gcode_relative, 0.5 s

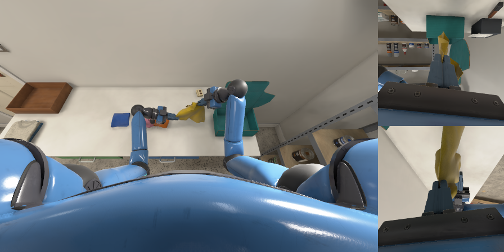R 512 -65 324, 29 55 -78, -94 0 -35, 2. L 496 76 200, 8 -90 -43, 99 1 16, 4. Base. Head 0 63. Camera 94 0 872, 46 0 -89, 0 -100 0

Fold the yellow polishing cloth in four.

T1 G91 G1 X-2.4 Y-15.7 Z-15.5 A1.9 B1.8 C0.4 S5.3
T2 G91 G1 X2.5 Y28.4 Z47.3 A8.3 B-4.6 C0.8 S0.0
